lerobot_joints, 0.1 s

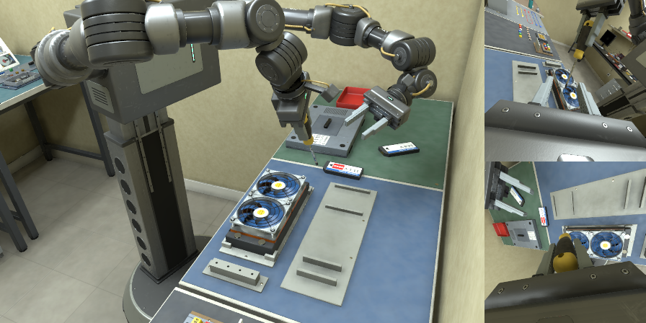R joints 110 9 -104 85 -53 28 -27, 547 41 285, -6 44 -90, 39 -82 -42, 33. L joints 83 36 -91 58 -60 70 -139, 595 191 236, -24 -93 -27, -95 16 28, 46. Torso joints 756. Base. Camera 1023 -608 717, -61 58 -54, 72 69 -7
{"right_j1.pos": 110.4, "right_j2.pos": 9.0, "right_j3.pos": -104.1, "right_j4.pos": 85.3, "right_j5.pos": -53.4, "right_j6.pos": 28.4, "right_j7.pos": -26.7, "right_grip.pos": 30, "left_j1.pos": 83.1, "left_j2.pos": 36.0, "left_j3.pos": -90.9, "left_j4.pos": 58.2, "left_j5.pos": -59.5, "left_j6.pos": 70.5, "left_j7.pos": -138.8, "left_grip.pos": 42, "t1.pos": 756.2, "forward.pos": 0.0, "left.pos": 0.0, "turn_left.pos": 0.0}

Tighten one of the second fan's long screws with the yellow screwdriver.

{"right_j1.pos": 115.8, "right_j2.pos": 5.4, "right_j3.pos": -111.1, "right_j4.pos": 84.7, "right_j5.pos": -50.6, "right_j6.pos": 33.0, "right_j7.pos": -51.6, "right_grip.pos": 0, "left_j1.pos": 83.1, "left_j2.pos": 36.0, "left_j3.pos": -91.1, "left_j4.pos": 58.0, "left_j5.pos": -59.5, "left_j6.pos": 70.6, "left_j7.pos": -138.9, "left_grip.pos": 42, "t1.pos": 756.2, "forward.pos": 0.2, "left.pos": 0.0, "turn_left.pos": 0.0}
